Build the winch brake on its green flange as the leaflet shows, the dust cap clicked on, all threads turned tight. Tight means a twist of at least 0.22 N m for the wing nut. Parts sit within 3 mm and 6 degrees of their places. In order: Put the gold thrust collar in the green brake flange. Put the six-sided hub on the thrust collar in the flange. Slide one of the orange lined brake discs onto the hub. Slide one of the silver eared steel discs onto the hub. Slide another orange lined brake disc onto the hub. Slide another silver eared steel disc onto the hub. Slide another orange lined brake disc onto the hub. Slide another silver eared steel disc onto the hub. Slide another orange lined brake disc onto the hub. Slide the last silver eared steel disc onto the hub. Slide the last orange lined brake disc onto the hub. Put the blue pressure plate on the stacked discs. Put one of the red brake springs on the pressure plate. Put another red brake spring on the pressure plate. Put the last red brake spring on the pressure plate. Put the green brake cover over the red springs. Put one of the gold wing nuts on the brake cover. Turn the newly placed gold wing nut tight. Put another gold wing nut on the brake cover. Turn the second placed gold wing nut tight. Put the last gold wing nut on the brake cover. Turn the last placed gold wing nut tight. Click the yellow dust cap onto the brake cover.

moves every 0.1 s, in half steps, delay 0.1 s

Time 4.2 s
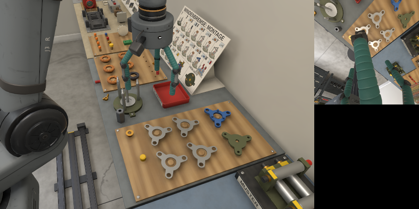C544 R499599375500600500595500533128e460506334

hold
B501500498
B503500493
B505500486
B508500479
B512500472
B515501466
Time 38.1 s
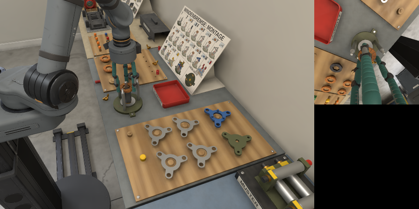C544 R471647433500600500505500400058e450531397

hold
hold
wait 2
R500502500
R500506500
R498510499
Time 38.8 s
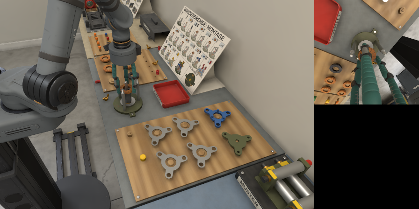C544 R471648433500600500505500400058e450531397

R498510499
R500508500
R500506500
hold
hold
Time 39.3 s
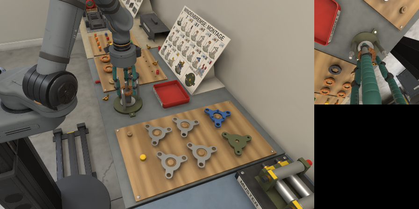C544 R470651433500600500505500400058e451532399

hold
R500510500
R500524500
R500538500
R500546500
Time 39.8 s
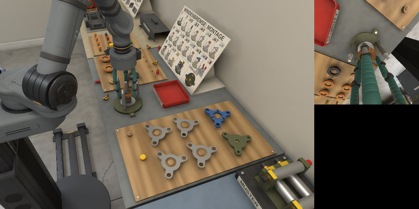C544 R470655433500600500505500400058e451534400

R500542500
R500534500
R500522500
R500512500500500500511
R500504500
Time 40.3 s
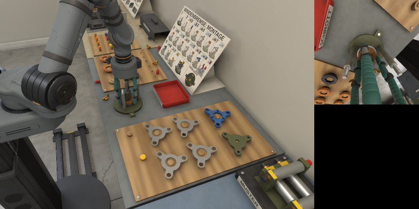C544 R470664433500600500505500400058e454539405

hold
hold
R500496500
R500474500
R500448500
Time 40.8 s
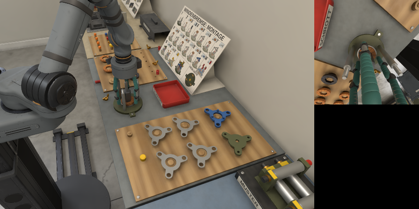C544 R470663433500600500505500400069e454540406

R500422500
R500404500
R500400500
R501406496499500502511
R516432476
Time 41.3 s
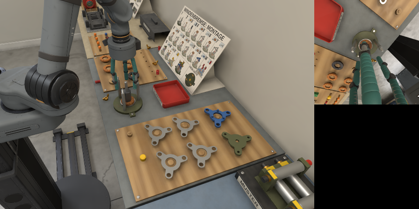C544 R470640433500600501505501400069e448529395

R534462452
R546492433
R553512422
R554526418
R554534418
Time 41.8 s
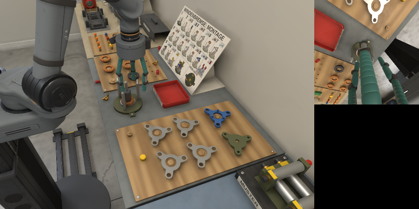C544 R481635417499600501505501400080e448525383

R553538422499502497500
R553542424
R550546425e536530471
R549548429e540532473
R540546437
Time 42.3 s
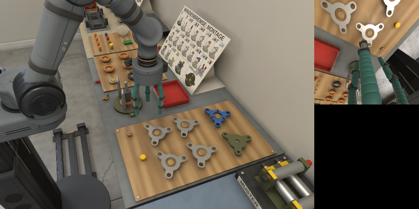C544 R495646396500600500504500400080e457530376

R536542452
R525534466
R515524478500502500500
R507510490
hold
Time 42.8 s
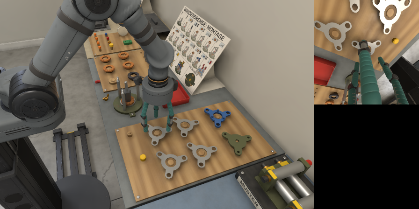C544 R502656386499600500503500400080e466537372

R499500502
hold
R500502500
R501516498
R501532498
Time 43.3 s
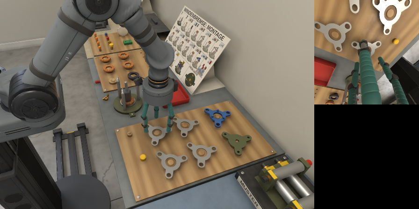C544 R503656386500600500504500400080e467537372

R501540498
R501540498
R501528498
R498516499
R500506500
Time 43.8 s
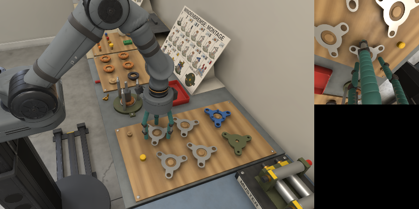C544 R503665385499600500503500400080e472542373

hold
hold
R500500500499500497474
hold
R500500500500498500500
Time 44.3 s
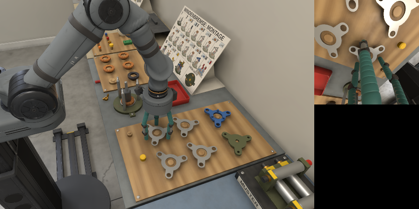C544 R502666385501600500503500400078e472542373

hold
hold
hold
hold
hold
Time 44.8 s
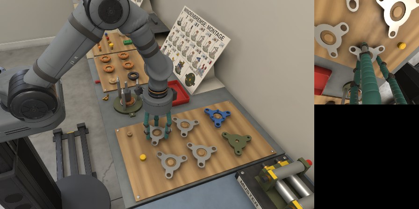C544 R503666385500600500504500400064e472542373

hold
hold
R500484500
R497464501
R493448510
R485438521
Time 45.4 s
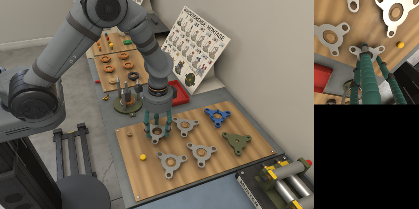C544 R502662385500600500504500400063e470540373

R474430538
R465428552
R458434562
R455440566
R453446569
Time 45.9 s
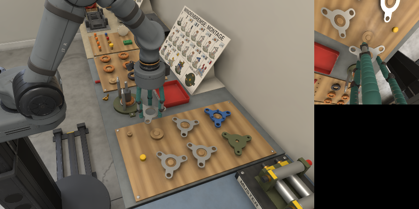C544 R495644396501600500504500400063e457529375

R453450571
R450454573
R450460575
R449470578
R448480580
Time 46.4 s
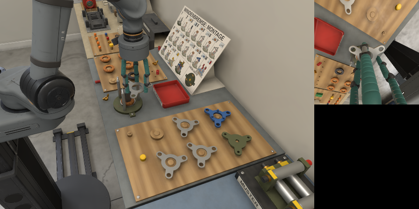C544 R482631416501600500504500400063e447524380

R453502571
R461524557
R477534535502502501500e506518529
R491534514
R497526501
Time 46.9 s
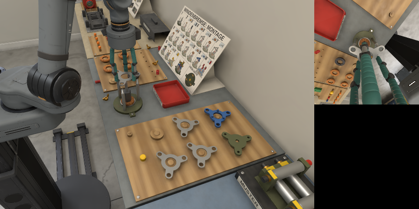C544 R471633433501600499504499400063e446525390

R500516500
R502508501
hold
hold
hold
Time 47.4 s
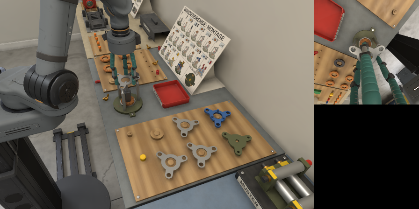C544 R470637433500600500503500400063e447527392

hold
R500502500500498500500
R500504500
R501508498
R501508498
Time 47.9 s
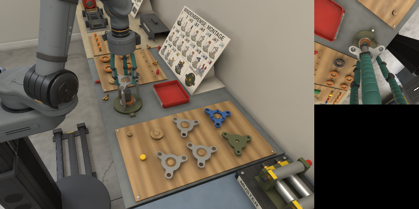C544 R470637433500600500504500400063e447527392

R498510499
R498510499
R500510500
R500508500
R500508500
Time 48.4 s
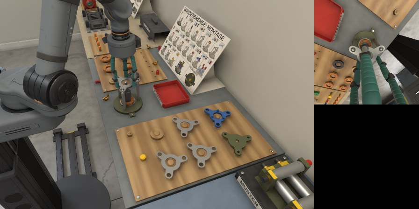C544 R470640433500600500504500400063e448528393

R500510500
R500510500
R500510500
R500510500
R500508500
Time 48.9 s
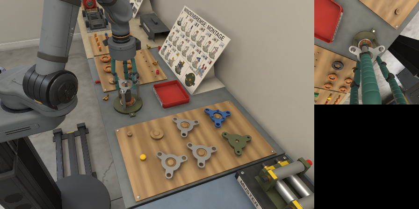C544 R470643433500600500504500400063e449529395

R500504500
hold
hold
R500516500
R500534500
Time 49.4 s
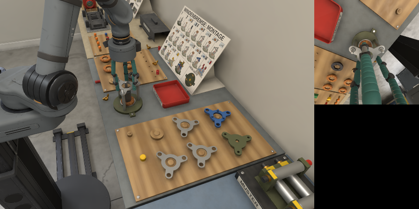C544 R471645433500600500504500400063e449530395

R500554500
R500564500
R500560500
R500548500
R500532500
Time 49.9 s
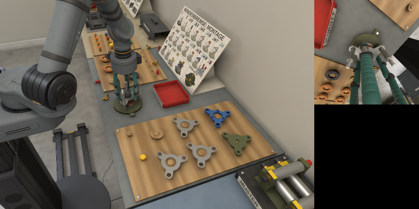C544 R471660433500600500504500400063e453536403

R500518500500500500510
R500506500
hold
hold
R498496499
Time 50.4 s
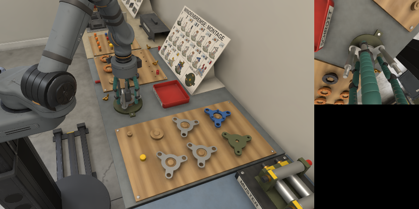C544 R471663433500600500504500400073e454539405

R500476500
R500450500
R500424500
R500408500
R500404500
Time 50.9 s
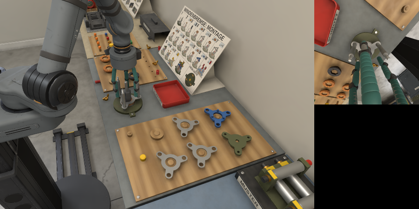C544 R471650433500600500504500400073e452533400

R497410503499500502503
R487434527
R475464555
R464494577
R460514590498500499500
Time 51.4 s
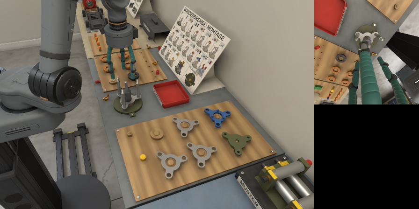C544 R467633441500600501504501400076e446526394

R457524591
R458526590
R458530588e493534571
R460532588
R460534588
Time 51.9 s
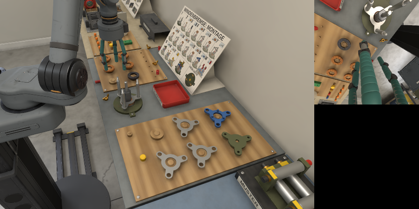C544 R455640465500600499504499400076e445532415

R460536588502502501500
R461538586
R461538584
R466536575
R472534563
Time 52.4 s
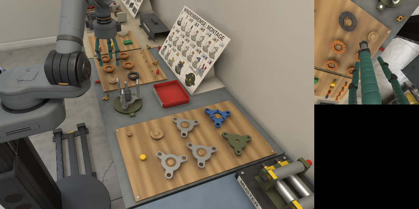C544 R444650488499600499503499400076e441543437

R482524545
R489516528
R496508513
R498502506
hold
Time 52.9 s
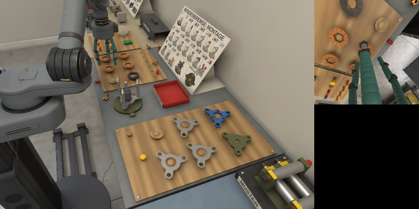C544 R440655497500600500503500400076e438550447

hold
R501516498
R501532498
R500542500500502500500
R499538502
R500528500
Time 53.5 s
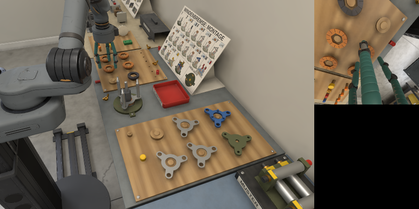C544 R440661497500600500503500400076e438553449

R500516500
R500506500
R500502500
hold
R500500500500500500474
hold
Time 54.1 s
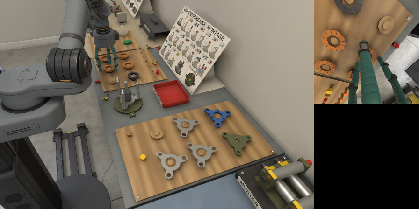C544 R440665497500600500502500400076e438555450

hold
hold
hold
hold
hold
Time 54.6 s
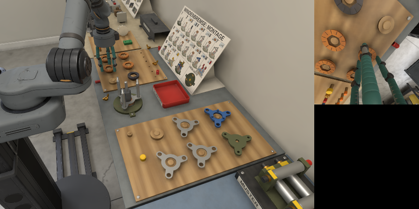C544 R440665497500600500502500400059e438555450

hold
R500500500500500500490
hold
hold
hold
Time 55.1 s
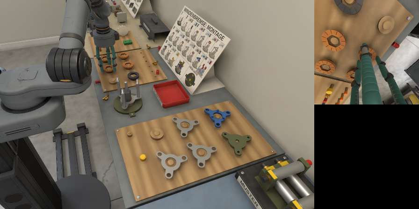C544 R440665497500600500502500400058e438555450

hold
R500482500
R501464496
R508450481
R518442464
R526438443
